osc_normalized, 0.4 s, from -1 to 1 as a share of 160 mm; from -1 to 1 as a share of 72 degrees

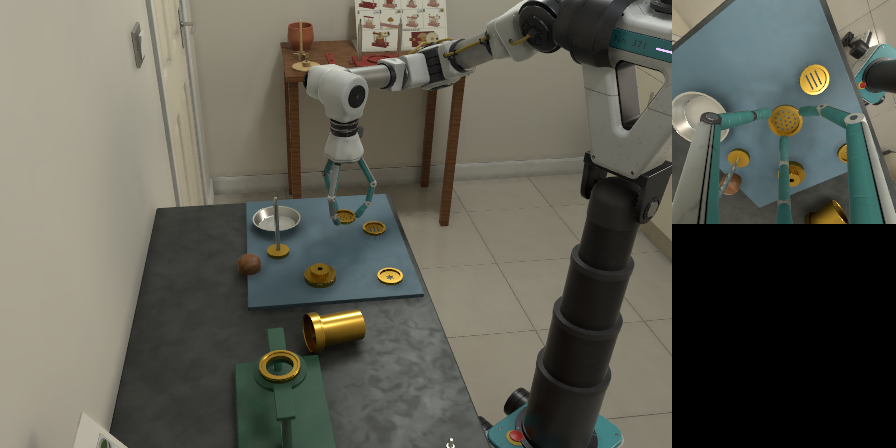R 326 -458 74, 0 -1 -100, 0 100 -1, 48, tips 0 -28 199, 27 16 199, -28 16 199. Base. Camera 1084 532 831, -51 -68 -53, -80 60 0

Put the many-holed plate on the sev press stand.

[0.424, 0.374, 0.101, 0.000, 0.000, 0.000, 0.62, 0.000, 0.000, 0.000, 0.000, 0.000, 0.000, 0.000, 0.000, 0.000, 0.000, 0.000, 0.000]
